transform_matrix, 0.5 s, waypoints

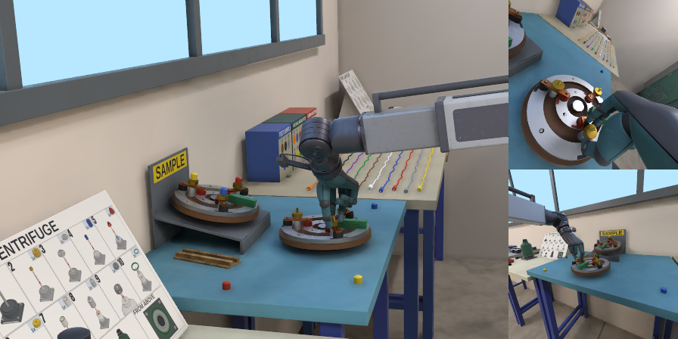R 636 -130 923, 0 0 -100, -21 -98 0, 28, tips 14 27 122, 24 68 123, 6 70 122, -8 29 67, -17 31 58. Base. Camera 368 1379 1369, 28 -94 -21, -96 -27 -4
matrix: 0.978 -0.211 -0.003 0.636 -0.211 -0.978 0.004 -0.130 -0.004 -0.003 -1.000 0.923; gripper: 0.028; thumb: 0.014 0.027 0.122; index: 0.024 0.068 0.123; middle: 0.006 0.070 0.122; ring: -0.008 0.029 0.067; little: -0.017 0.031 0.058
base: 0.000 0.000 0.000

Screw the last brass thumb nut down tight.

matrix: 0.723 0.690 0.000 0.635 0.690 -0.723 0.000 -0.129 0.000 0.000 -1.000 0.923; gripper: 0.029; thumb: 0.015 0.025 0.121; index: 0.024 0.070 0.123; middle: 0.006 0.069 0.123; ring: -0.008 0.031 0.075; little: -0.018 0.032 0.068
